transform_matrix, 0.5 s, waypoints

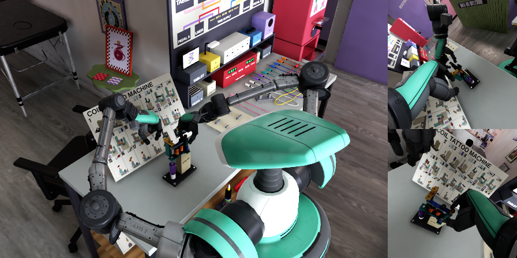R 466 -147 1065, 5 19 -98, 100 2 6, 15, tips 15 26 124, 15 67 125, 7 44 67, -10 42 59, -22 41 54. L 485 1 1146, 0 -4 -100, 23 97 -4, 9, tips 15 -30 124, 15 -64 126, 7 -44 74, -10 -40 66, -21 -39 59. Base. Camera -223 566 1950, 51 -56 -65, -74 -67 0
right matrix: -0.033 0.998 0.050 0.466 0.981 0.023 0.191 -0.147 0.190 0.055 -0.980 1.065; gripper: 0.015; thumb: 0.015 0.026 0.124; index: 0.015 0.067 0.125; middle: 0.007 0.044 0.067; ring: -0.010 0.042 0.059; little: -0.022 0.041 0.054
left matrix: -0.973 0.231 -0.004 0.485 0.231 0.972 -0.037 0.001 -0.005 -0.037 -0.999 1.146; gripper: 0.009; thumb: 0.015 -0.030 0.124; index: 0.015 -0.064 0.126; middle: 0.007 -0.044 0.074; ring: -0.010 -0.040 0.066; little: -0.021 -0.039 0.059
base: 0.000 0.000 0.000

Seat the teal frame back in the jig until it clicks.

right matrix: -0.033 0.998 0.050 0.466 0.981 0.023 0.191 -0.147 0.190 0.055 -0.980 1.084; thumb: 0.015 0.025 0.125; index: 0.014 0.069 0.125; middle: 0.006 0.043 0.073; ring: -0.010 0.039 0.065; little: -0.021 0.039 0.059
